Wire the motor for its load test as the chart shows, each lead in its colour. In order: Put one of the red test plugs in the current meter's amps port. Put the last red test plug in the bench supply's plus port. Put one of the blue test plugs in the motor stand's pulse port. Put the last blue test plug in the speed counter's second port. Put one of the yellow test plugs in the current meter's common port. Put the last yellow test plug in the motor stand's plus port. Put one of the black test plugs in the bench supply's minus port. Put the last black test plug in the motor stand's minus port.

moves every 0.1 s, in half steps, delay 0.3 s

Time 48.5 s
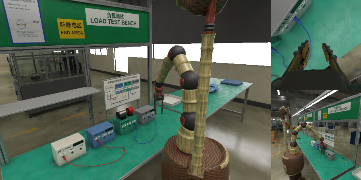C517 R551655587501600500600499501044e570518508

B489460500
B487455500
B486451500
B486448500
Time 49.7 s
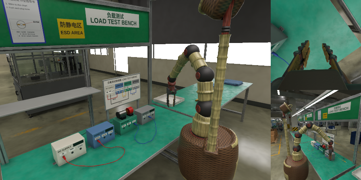C517 R591655630500600500600500501044e609518551

B495482500
B498491500
hold
hold
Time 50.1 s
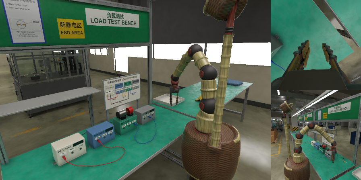C517 R599655639500600500600500501044e617517559

hold
hold
hold
hold
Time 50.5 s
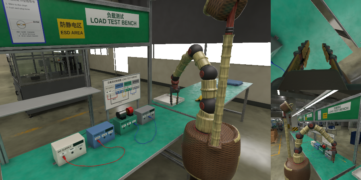C517 R599655639501600500600499501044e617517560

hold
hold
R474496512500520506500
R448498528502542512500
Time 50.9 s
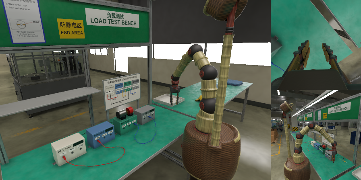C517 R600655639500600500600500501044e617518560

R429500540503556518500
R420500541506562519500
R419498543508564519500
R421500544512562517500
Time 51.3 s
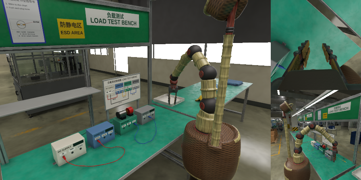C517 R592656643495600501598505481044e616519562

R423508548511558516500
R426516552510550512500
R425524562504530505500
R424532567498510499500
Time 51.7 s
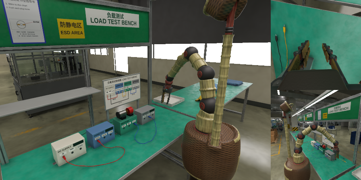C517 R573657654486598512575519437044e609523567

R427542570494500495500
R433548568494500495500
R435546568496500495500
R439544567496500495500
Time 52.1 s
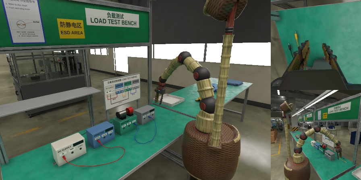C517 R558665669488598513566517427044e599535579

R446542558496498495500
R456540547494498495500
R465536536494500493500
R473532529493502492500
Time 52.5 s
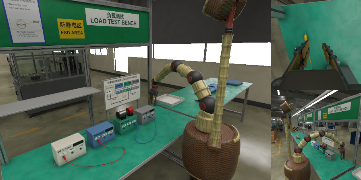C517 R546674681492599508567511426044e591550590

R479530521493500492500
R484524515494500493500
R492514507
R498500501
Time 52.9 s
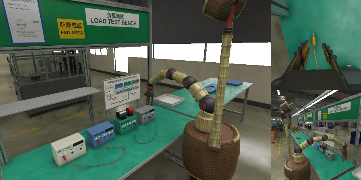C517 R538684690499600501567502426044e583573601

hold
hold
R505508494500500500482
R504518493
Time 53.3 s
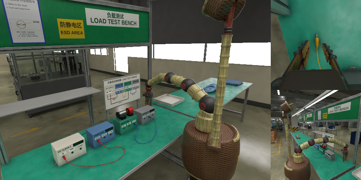C517 R537686691500600500567500426044e581578602

R503522491
R502518493
hold
R501500498
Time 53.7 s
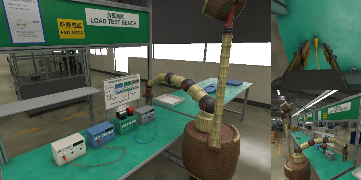C517 R537689690500600500567500426042e581579602

R501498498500500500474
hold
hold
hold
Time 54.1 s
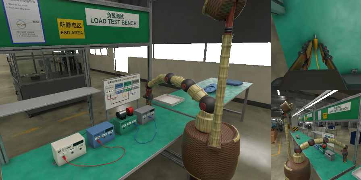C517 R537691690500600500567500426023e581580602

hold
hold
hold
hold
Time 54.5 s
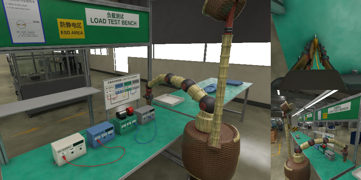C517 R537691690500600500567499426012e581580603

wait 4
R506470498505500503500
R511440503508498506500
R521404508514498512500
R528388510519498515500
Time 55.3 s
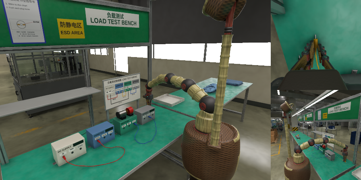C517 R538690690500600501567501426011e582578602

R532376515524494511500
R532376515526492505500
R528376517528490502500
R528376517530488502500
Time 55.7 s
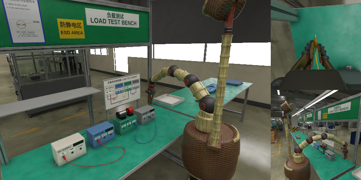C517 R543668694490598515568517429011e590556594

R528374517530488503500
R527376515530488503500
R523378514528490502500
R519380513528490502500
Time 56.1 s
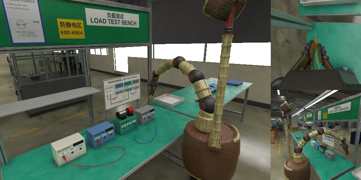C517 R548645697487594532573531439011e595542586

R516386512525490501500
R516388510525490499500
R513390509525490499500
R511388507525490499500
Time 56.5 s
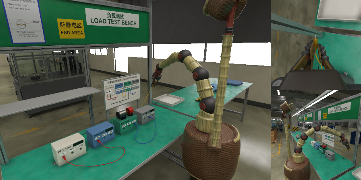C517 R553618701481584551576545454011e603525572

R510390505523492499500
R507394504523492499500
R506408505519492501500
R503420503515494500500
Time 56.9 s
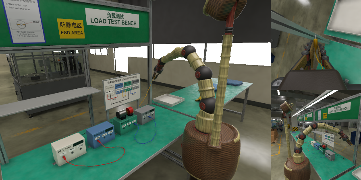C517 R555598704478575562579551467011e607519565

R502432501510494497500
R500436500507494496500
R500438500505496496500
R500438500505496496500
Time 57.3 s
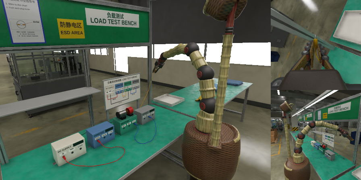C517 R556580705475567570581554478011e610515559

R500436500505494496500
R499440498505494496500
R500438500505496496500
R499438498505496496500
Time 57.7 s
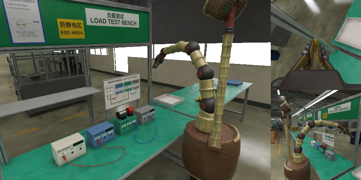C517 R555567706474565571583552483011e610513557

R499436498505494496500
R499438498507494496500
R500446500505496496500
R499460498503498497500
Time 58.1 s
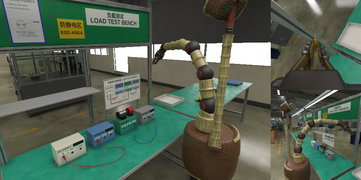C517 R555553706473563573586550489011e611511556

R499474498
hold
hold
hold
